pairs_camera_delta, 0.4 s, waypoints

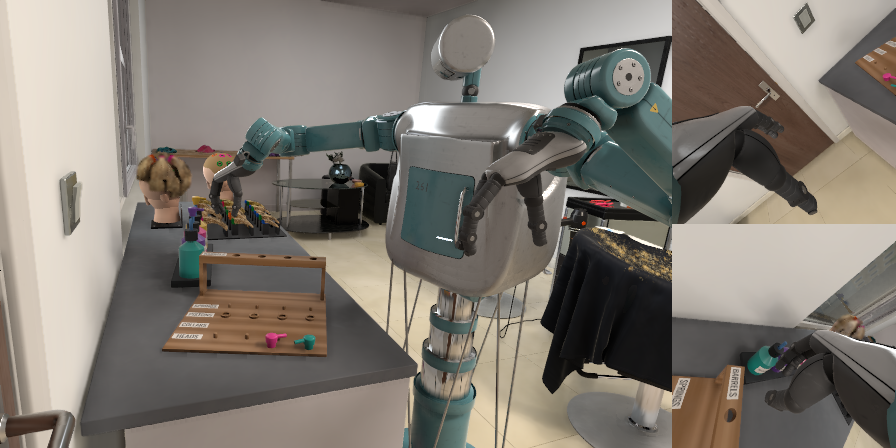R -280 -36 1128, -7 97 24, -85 -19 49, 34, tips 15 22 124, 24 71 125, 7 71 125. L 211 20 550, -6 97 24, 93 -4 36, 96, tips 15 12 123, 21 -106 124, 4 -106 125. Base. Camera 476, 6 -97 -24

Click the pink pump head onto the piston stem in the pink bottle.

R: position x=+68 y=+81 z=-109 rotation rx=-0.2 ry=-2.9 rz=-1.2 grip=+1 thumb thumb_x=+0 thumb_y=+0 thumb_z=+0 index index_x=+0 index_y=+0 index_z=+0 middle middle_x=+0 middle_y=+0 middle_z=+0 | L: position x=+0 y=+0 z=+0 rotation rx=+0.0 ry=+0.0 rz=+0.0 | base forward=+0 left=+0 turn_left=+0.0
